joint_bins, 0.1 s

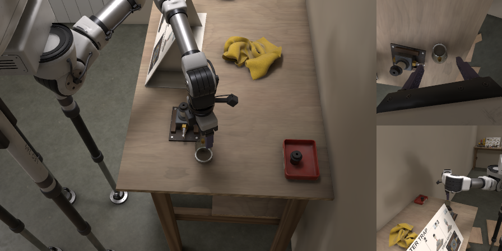R joints -56 104 96 130 82 77 85, 605 -52 938, -1 0 -100, 40 -92 0, 80. Torso joints 677. Base. Camera 640 -677 1880, -7 57 -82, 100 3 -7

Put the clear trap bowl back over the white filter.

129 127 132 128 132 125 117 179 128 128 128 128
